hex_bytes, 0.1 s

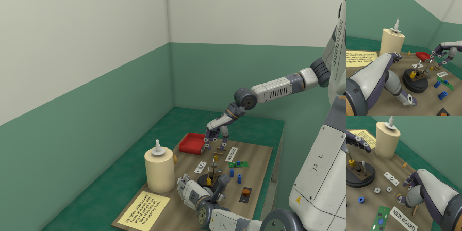R 128 622 1001, -6 98 -19, -99 -3 16, 19, tips 15 23 124, 15 71 125, 7 43 74, -10 40 64, -22 39 59. L 63 647 797, 37 50 78, 83 20 -52, 96, tips 15 24 116, 21 -118 116, 5 -119 118, -12 -119 114, -28 -115 94. Base. Camera 696, -3 43 90, 100 6 0

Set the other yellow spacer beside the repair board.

90B81E7A780A804803CDB800800800800800800800800800800800800800800800800800800800800800000800800800800800800800800800800800800800800800800800800
